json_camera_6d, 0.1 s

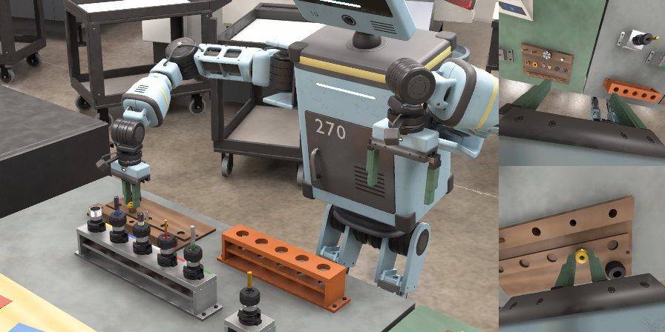R -330 99 2197, -1 92 40, -76 -27 59, 24. L 281 41 1458, 0 91 41, -76 -27 59, 110. Base. Camera 1021, 0 -92 -40
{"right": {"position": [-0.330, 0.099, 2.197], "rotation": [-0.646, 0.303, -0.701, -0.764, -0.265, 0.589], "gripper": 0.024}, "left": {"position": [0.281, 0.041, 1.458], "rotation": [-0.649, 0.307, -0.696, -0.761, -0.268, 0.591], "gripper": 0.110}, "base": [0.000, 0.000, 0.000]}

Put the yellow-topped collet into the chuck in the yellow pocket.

{"right": {"position": [-0.330, 0.095, 2.195], "rotation": [-0.646, 0.303, -0.701, -0.763, -0.265, 0.589], "gripper": 0.000}, "left": {"position": [0.281, 0.041, 1.458], "rotation": [-0.649, 0.307, -0.696, -0.761, -0.268, 0.591], "gripper": 0.110}, "base": [0.000, 0.000, 0.000]}
